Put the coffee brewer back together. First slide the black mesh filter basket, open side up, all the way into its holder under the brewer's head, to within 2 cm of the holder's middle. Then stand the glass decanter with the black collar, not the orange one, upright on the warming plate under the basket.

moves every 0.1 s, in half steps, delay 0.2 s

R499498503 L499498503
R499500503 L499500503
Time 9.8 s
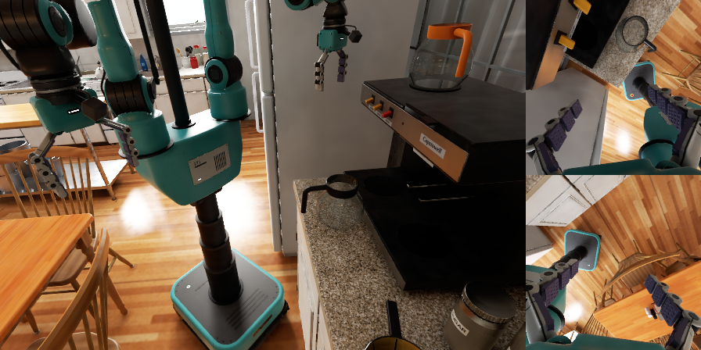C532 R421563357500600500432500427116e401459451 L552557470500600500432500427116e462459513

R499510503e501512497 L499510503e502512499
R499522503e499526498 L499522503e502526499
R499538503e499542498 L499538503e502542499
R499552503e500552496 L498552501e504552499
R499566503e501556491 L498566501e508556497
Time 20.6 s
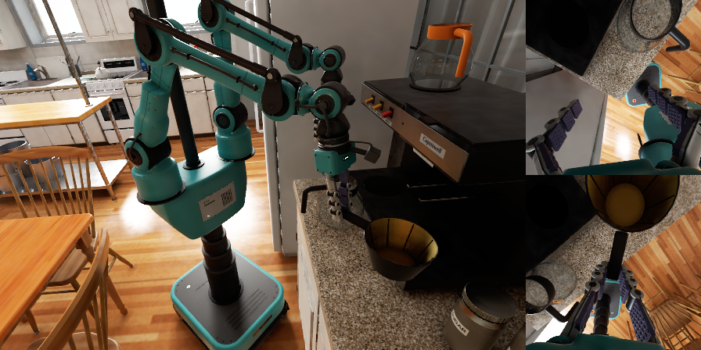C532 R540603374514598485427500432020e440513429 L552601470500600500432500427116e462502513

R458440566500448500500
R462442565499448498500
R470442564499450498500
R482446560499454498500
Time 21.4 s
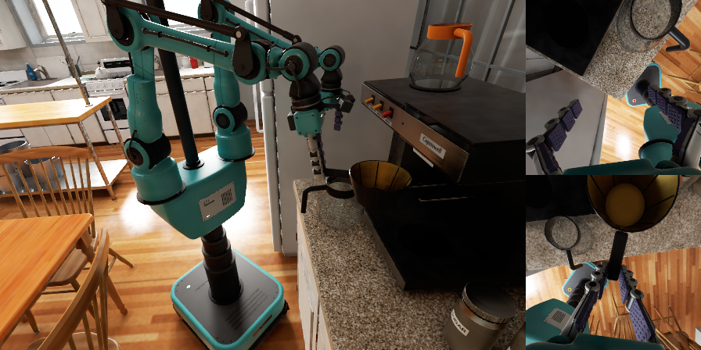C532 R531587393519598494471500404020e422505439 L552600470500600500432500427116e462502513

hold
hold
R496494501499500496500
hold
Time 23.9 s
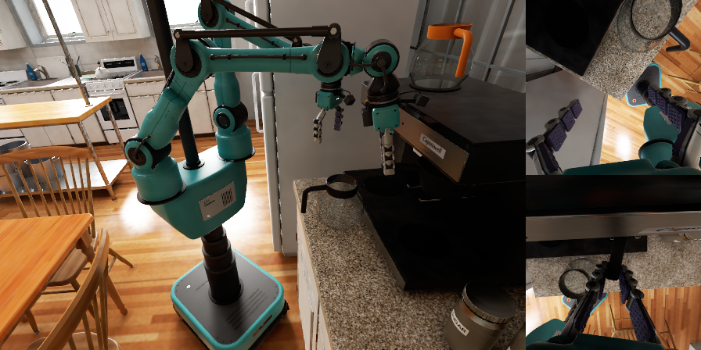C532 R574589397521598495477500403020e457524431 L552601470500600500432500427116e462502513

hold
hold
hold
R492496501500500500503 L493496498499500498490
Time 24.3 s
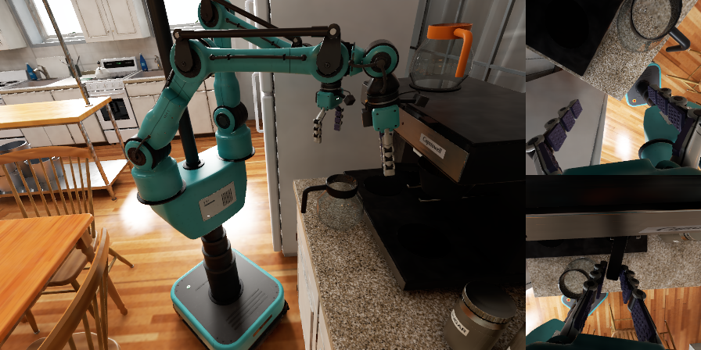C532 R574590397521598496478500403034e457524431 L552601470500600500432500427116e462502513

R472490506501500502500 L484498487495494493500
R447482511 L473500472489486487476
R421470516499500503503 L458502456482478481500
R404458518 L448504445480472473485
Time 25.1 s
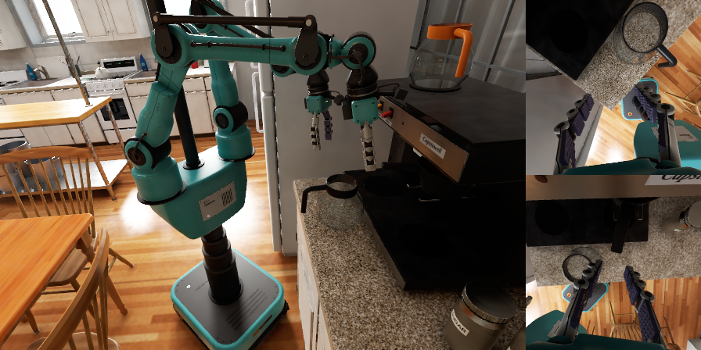C532 R560584400520598495478500403043e445515434 L545602462513599492442501418080e452503519

R410372499 L440506435481468465500
R410368499 L441506437481468465494
R412368498 L442506436482468464500
R414372498 L442508436484468463500
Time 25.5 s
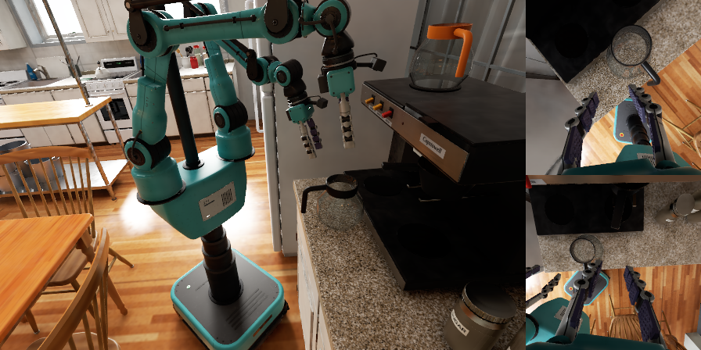C532 R547567400520598495478500403044e432508437 L537604452534593486458502409060e446505529

R425390498 L442506434486466462500
R440412499 L442506434488466462500
R461442499 L444508435490466461500
R478468499 L448514438493468462497
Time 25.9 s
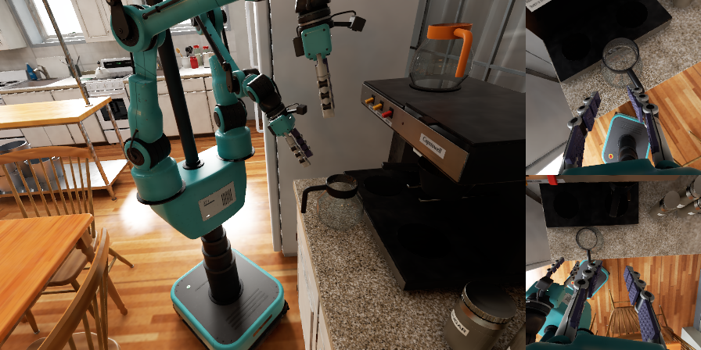C532 R534547399520598495478500402043e423505439 L528605442554583487475501403054e452504532

L457526441493468464500
L469540445496470465500
L487550460497478474500
L504554475498486484500
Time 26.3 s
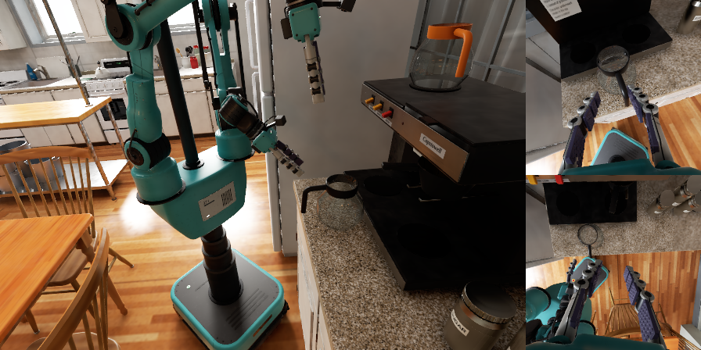C532 R529541399520598495478500403043e421504440 L521608432572570495492501400053e462502514

L509540490499492492500
hold
hold
hold
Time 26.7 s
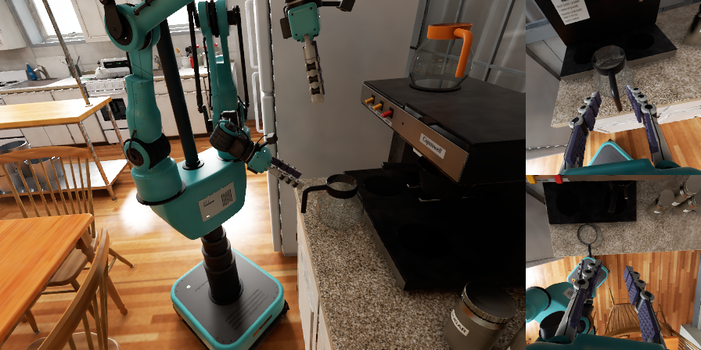C532 R529541399520598495478500403043e421504440 L520616426580560502502500400051e464505490

hold
hold
hold
hold
R501498504 L499494503
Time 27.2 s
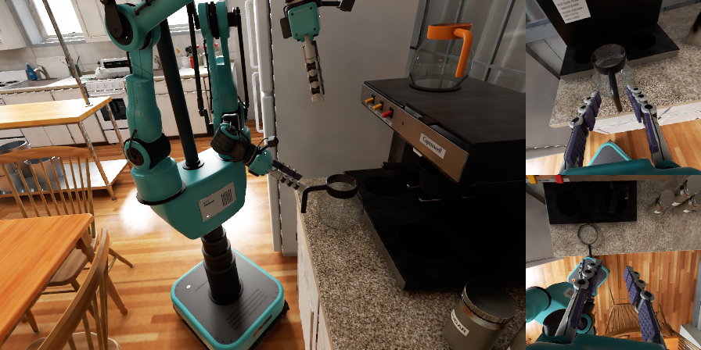C532 R529541399520598495478500403043e421504440 L520617426580560502503500400051e464506487

hold
hold
L498496501
hold
hold
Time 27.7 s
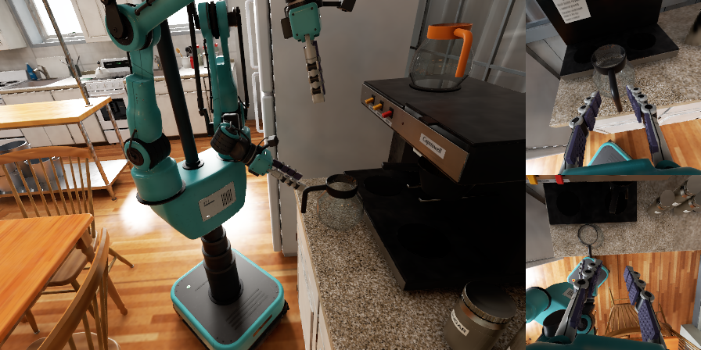C532 R529541399520598495478500403043e421505440 L520616426580560502503500400051e464505488

L518512502500500500497
L537528503500500500496
L555540503
L558542502
L555540503
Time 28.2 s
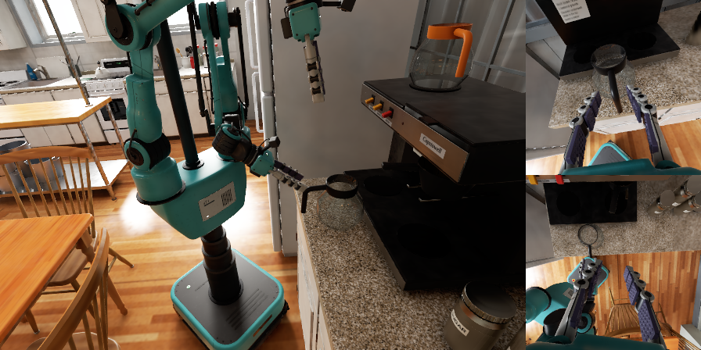C532 R529541399520598495478500403044e421505440 L522618426580560502503500400050e465506486

L546534504
L531522503
hold
hold
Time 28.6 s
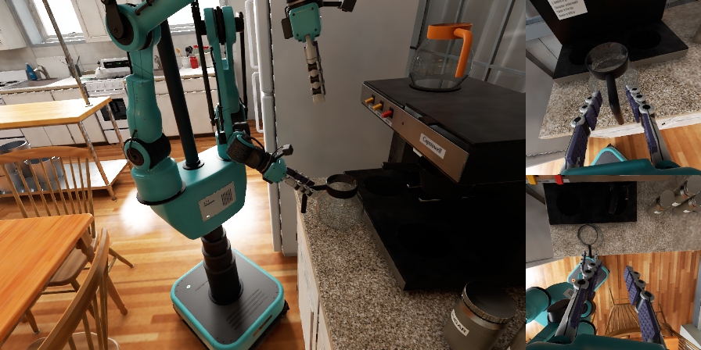C532 R529541399520598495478500403044e421505440 L531625427580560502503500400047e469510478

hold
hold
L498496501500500500460
L498496501500500500460
L499498503500500500460
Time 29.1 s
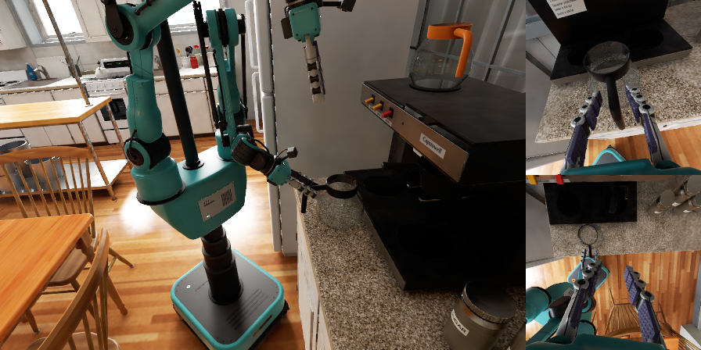C532 R529541399520598495478500403044e421504440 L534627427580560502503500400047e471511476

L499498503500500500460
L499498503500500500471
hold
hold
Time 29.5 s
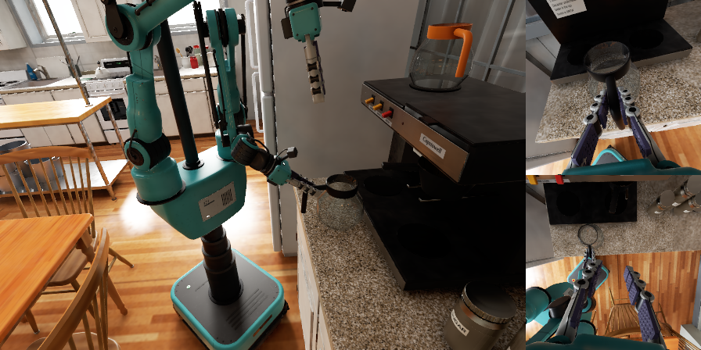C532 R529541399520598495478500403043e421504440 L534627427580560502503500400017e471511476

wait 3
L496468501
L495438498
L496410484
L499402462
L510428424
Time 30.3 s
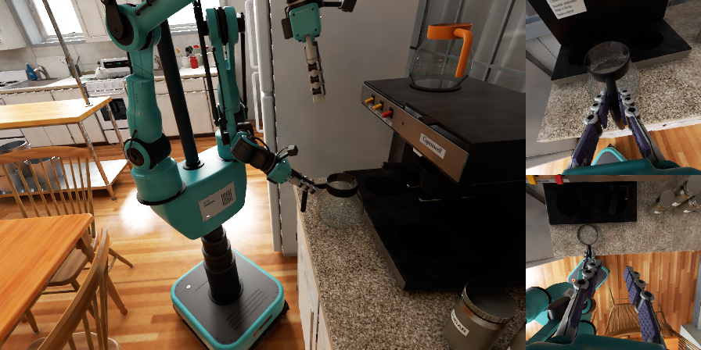C532 R530541399520598495478500403043e421505440 L533624426579561503503500400017e470509480

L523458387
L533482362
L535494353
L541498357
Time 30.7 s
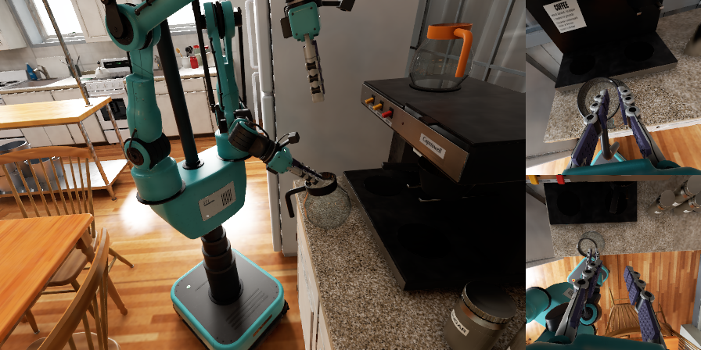C532 R529541400520598495478500403043e421504440 L534612418579561503504500400018e468506486

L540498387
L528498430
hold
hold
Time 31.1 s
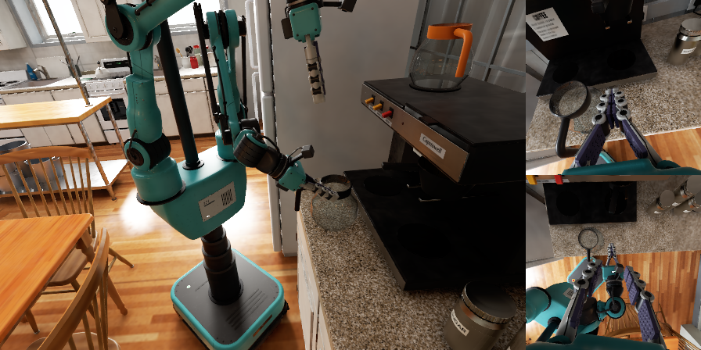C532 R529541399520598495478500403043e421504440 L541611395580560503504501400000e471512472

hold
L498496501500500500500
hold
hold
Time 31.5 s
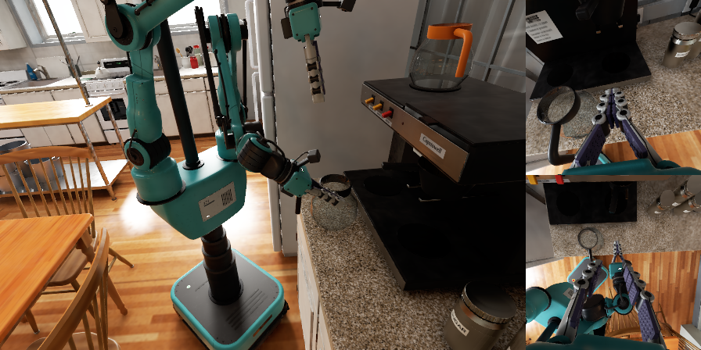C532 R529541399520598495478500403043e421504440 L543612391580560503503500400000e472514470

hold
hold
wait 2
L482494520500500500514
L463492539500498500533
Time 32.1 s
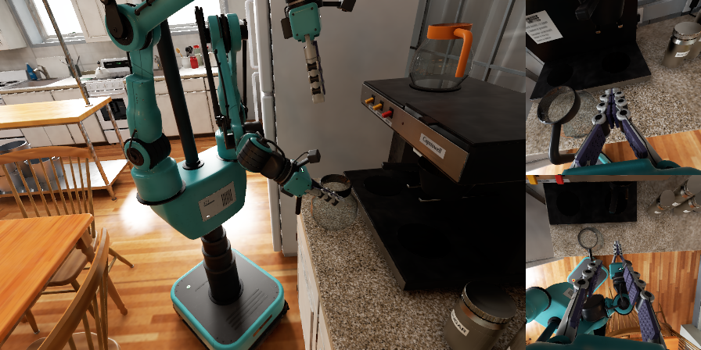C532 R529541399520598495478500403044e421504440 L543611391580560503504500400000e472514470

L438490563
L423486581499498498540
L412486592499496498535
L408486598500496500515
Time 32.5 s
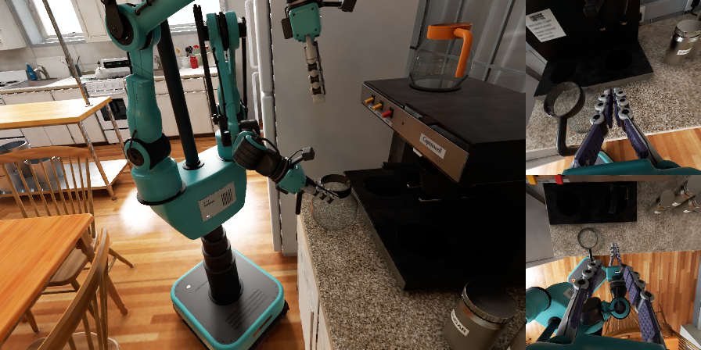C532 R529541399520598495478500403044e421504440 L538611395580560503504500400012e470512473

L406486598500494500500
L408490598
L424508596500494500500
L445528588
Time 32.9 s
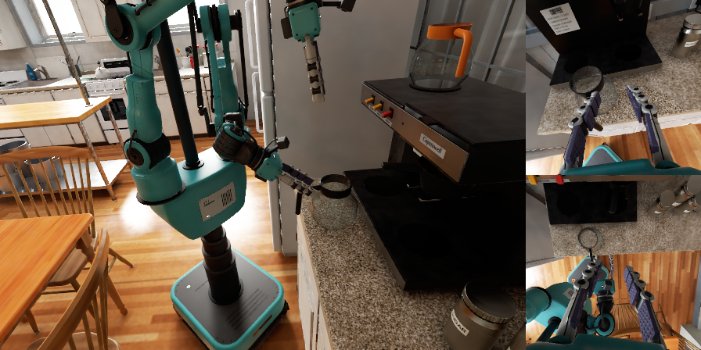C532 R529541399520598495478500403043e421504440 L525609409580560504505500400052e465507483

L475542565
L497546539
L507534519501498502500
L507520508
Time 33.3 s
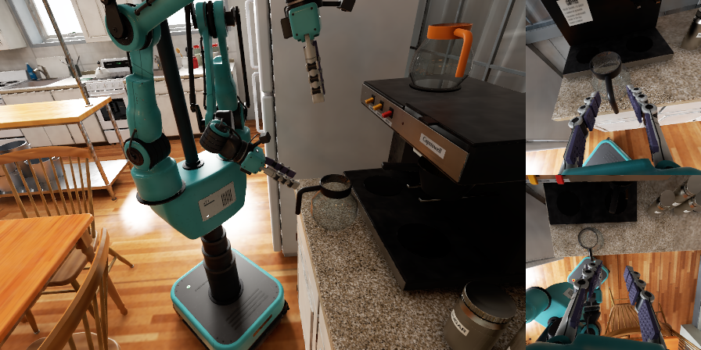C532 R529541399520598495478500403043e421505440 L515612423580559506507499400052e462505489

hold
hold
hold
hold
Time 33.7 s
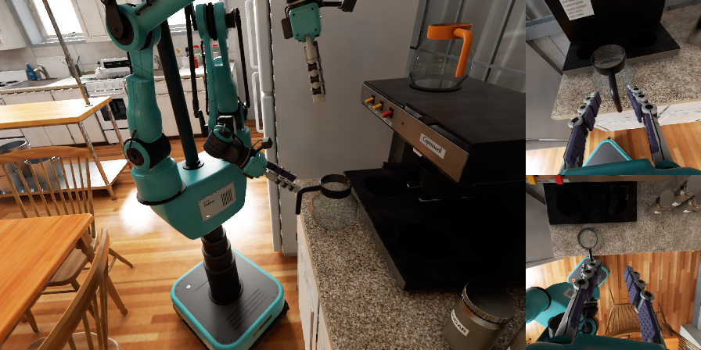C532 R529541399520598495478500403043e421505440 L516617425580560506508500400052e463506485

L518512504500500500496
L536526504500500500495
L551536507
L557540505
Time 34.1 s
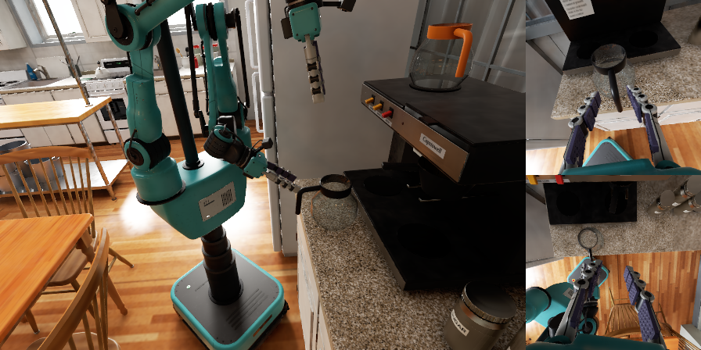C532 R529541399520598495478500403043e421505440 L516617425580560506508500400052e463506485

L553538506
L545532507
L530520506
hold
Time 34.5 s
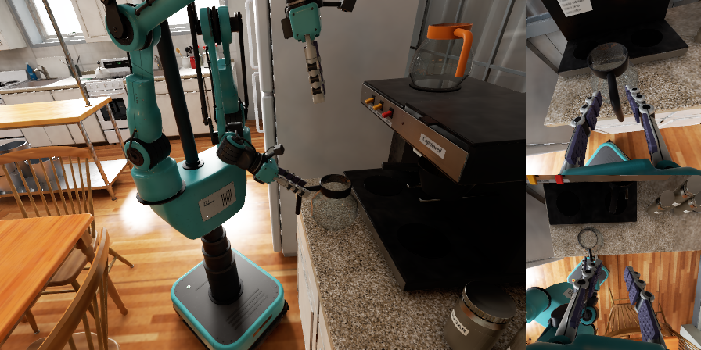C532 R529541399520598495478500403044e421505440 L525624426580560506508500400047e466509478

L505502502
hold
hold
L498498501500498500460
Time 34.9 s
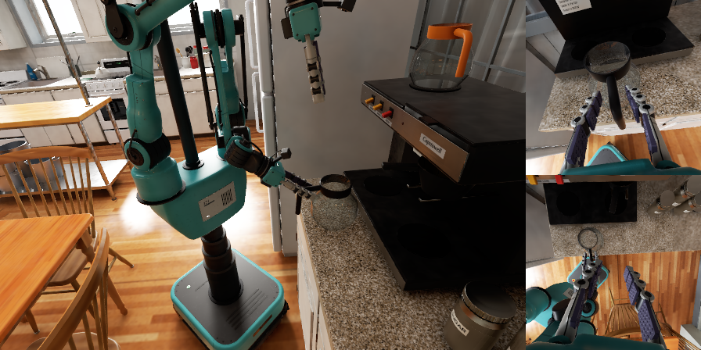C532 R529541399520598495478500403044e421504440 L529626426580560507508500400047e469511475

L498498501500498500460
L498496501500500500460
L499496503500500500474
L499496503
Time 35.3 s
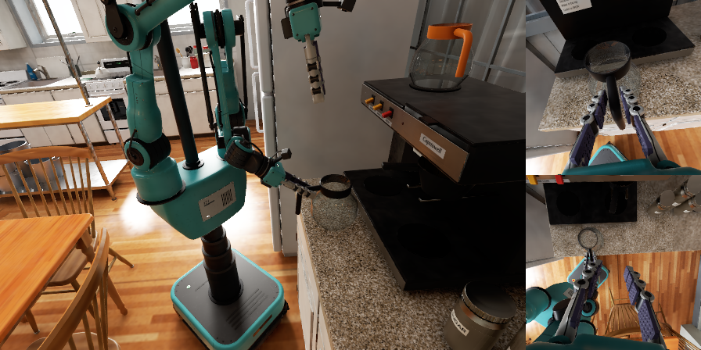C532 R529541399520598495478500403044e421504440 L529627426580560507509500400017e469511474

hold
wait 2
L499484503
L499472503
L499460503
